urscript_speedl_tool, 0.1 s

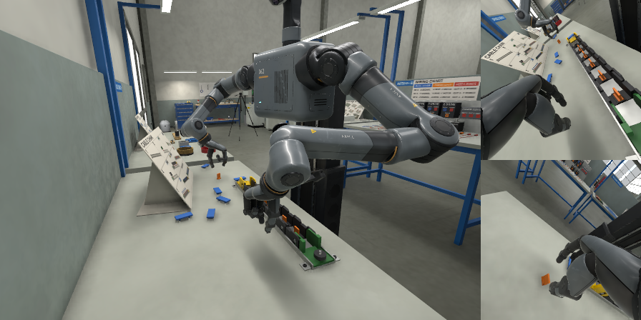R -118 334 1117, 0 100 -1, 95 0 31, 25, tips 17 18 123, 26 75 125, 6 44 75, -13 41 67. L 50 324 542, -3 100 4, 49 4 -87, 12, tips 17 -26 123, 25 -66 125, 6 -44 75, -13 -40 67. Base. Camera 410, -1 27 96, 100 3 0

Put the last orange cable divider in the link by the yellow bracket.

speedl(in_tool([0.032, -0.003, -0.001, 0.00, 0.00, 0.00]), a=5) # right
rq_move(188) # right
set_thumb([0.000, 0.000, 0.000]) # right
set_index([0.000, 0.000, 0.000]) # right
set_middle([0.000, 0.000, 0.000]) # right
set_ring([0.000, 0.000, 0.000]) # right
speedl(in_tool([0.000, 0.000, 0.000, 0.00, 0.00, 0.00]), a=5) # left
rq_move(222) # left
set_thumb([0.000, 0.000, 0.000]) # left
set_index([0.000, 0.000, 0.000]) # left
set_middle([0.000, 0.000, 0.000]) # left
set_ring([0.000, 0.000, 0.000]) # left
set_base([0.000, 0.000, 0.00])
